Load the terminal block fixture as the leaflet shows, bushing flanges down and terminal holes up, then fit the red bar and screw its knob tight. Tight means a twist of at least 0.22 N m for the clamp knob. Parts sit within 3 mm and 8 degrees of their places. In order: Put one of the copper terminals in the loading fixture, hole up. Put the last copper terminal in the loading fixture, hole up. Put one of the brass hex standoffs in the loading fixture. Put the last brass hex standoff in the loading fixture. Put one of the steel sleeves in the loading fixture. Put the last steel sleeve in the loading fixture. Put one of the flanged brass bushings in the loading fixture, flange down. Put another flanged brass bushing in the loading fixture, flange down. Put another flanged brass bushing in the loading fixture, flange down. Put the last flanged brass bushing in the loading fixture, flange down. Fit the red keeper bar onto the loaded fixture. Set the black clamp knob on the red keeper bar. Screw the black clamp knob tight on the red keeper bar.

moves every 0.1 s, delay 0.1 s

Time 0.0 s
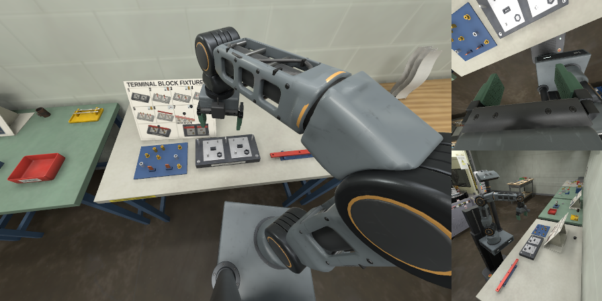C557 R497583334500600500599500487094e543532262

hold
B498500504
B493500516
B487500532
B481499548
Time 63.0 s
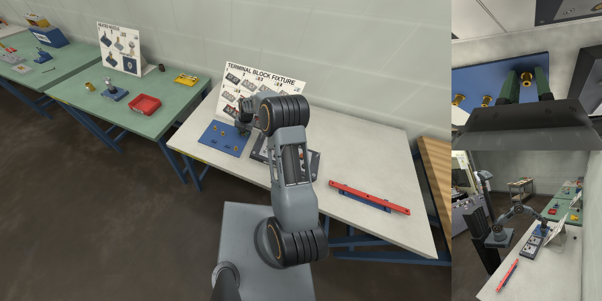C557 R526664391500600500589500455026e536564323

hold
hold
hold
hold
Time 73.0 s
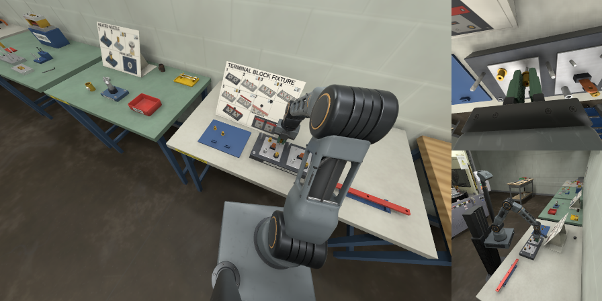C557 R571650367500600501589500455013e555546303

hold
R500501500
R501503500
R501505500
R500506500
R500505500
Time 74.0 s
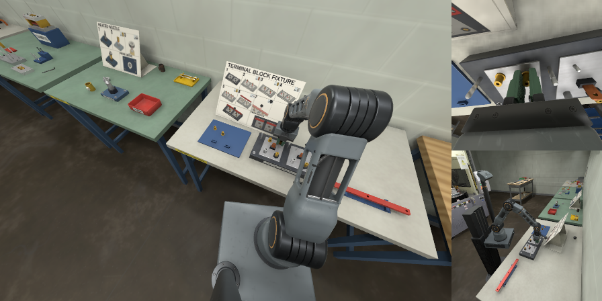C557 R571654367500600501589500455013e556548305

R500506500
R500504500
hold
hold
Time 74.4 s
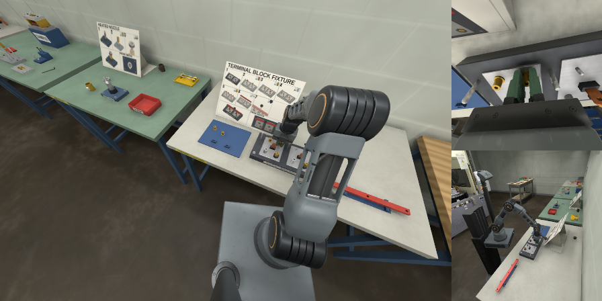C557 R571656367500600501589500455013e556548306

R500500500500500500518
hold
hold
hold
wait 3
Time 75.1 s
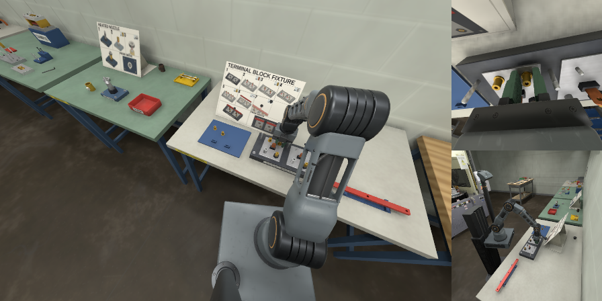C557 R571656367500600501589500455031e556548306

hold
R500498500
R500486500
R496474501
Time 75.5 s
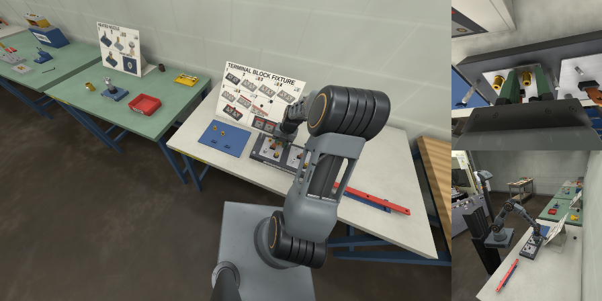C557 R571654367500600501589500455031e555547305

R479471507
R460477513
R446487517
R441496518
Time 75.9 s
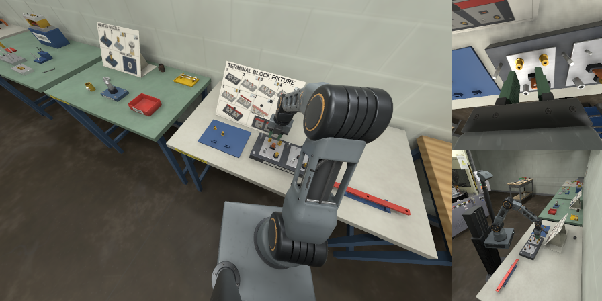C557 R556644372500600501589500455031e549545303

R439500520
R438500520
R438500519
R438501519
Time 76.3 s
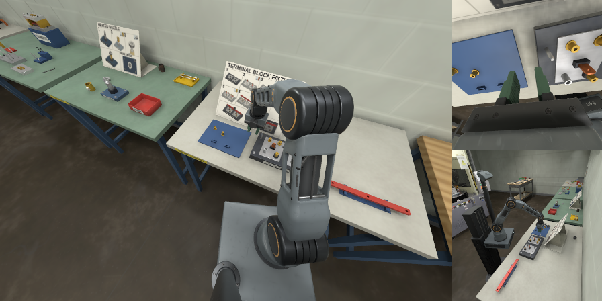C557 R530643381500600500589500455031e538549309

R438501520
R441502520
R447509517
R458518514
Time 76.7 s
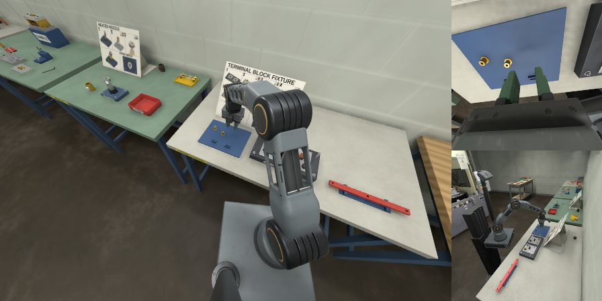C557 R505645389500600500589500455031e527558316

R476524508
R490525504
R498516501
R500505501
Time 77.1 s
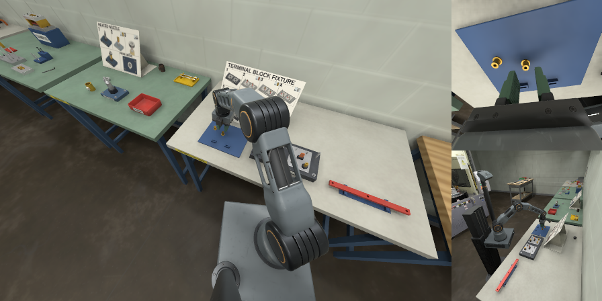C557 R498654392500600500589500455031e523565320

hold
hold
hold
R499511500
R498522500
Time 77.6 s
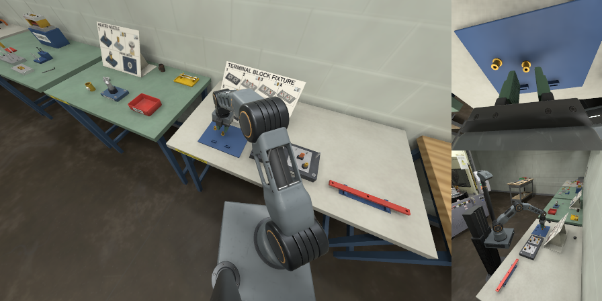C557 R498654392500600501589500455031e523566321

R499525500
R500519500
R500511500
hold
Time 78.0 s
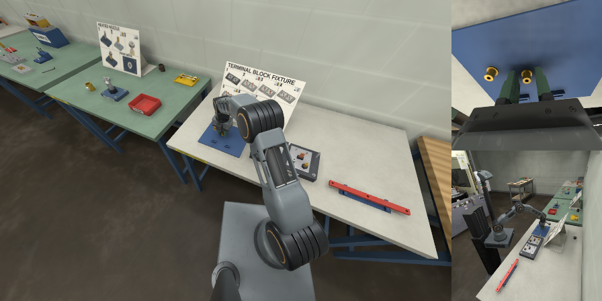C557 R498663392500600500589500455031e522570323

hold
R500499499500500500470
hold
R500500500
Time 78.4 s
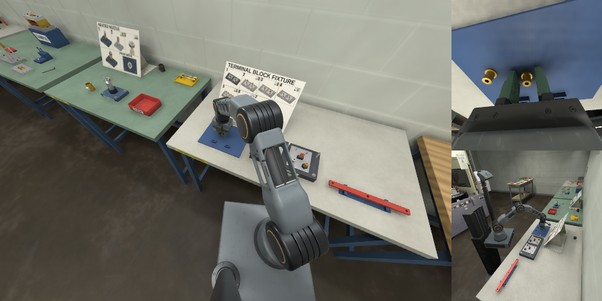C557 R498664391500600500589500455028e522569323

hold
hold
hold
hold
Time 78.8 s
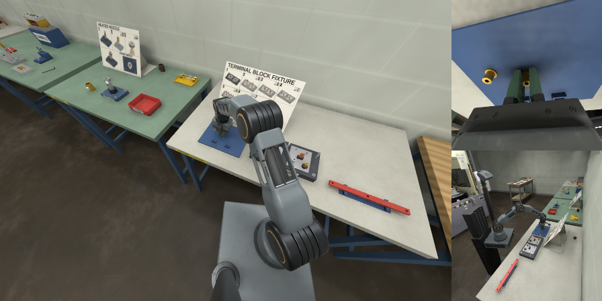C557 R498664392500600500589500455013e522569323

hold
R500486500
R502471499
R508456497
R518450494
